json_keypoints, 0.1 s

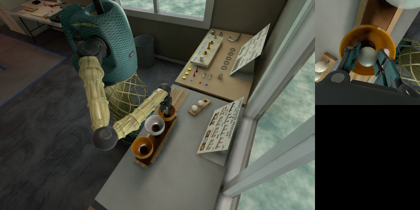R 507 -136 154, 0 0 -100, -100 0 0, 46. Base. Camera 828 -752 1144, -33 51 -80, 90 43 -10
{"arm": {"points": [506.9, -136.2, 273.5, 540.3, -136.1, 153.6, 474.2, -135.9, 153.5]}, "base": [0.0, 0.0, 0.000]}

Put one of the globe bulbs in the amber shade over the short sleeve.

{"arm": {"points": [506.4, -135.9, 273.3, 545.9, -135.7, 153.5, 468.0, -135.5, 153.2]}}
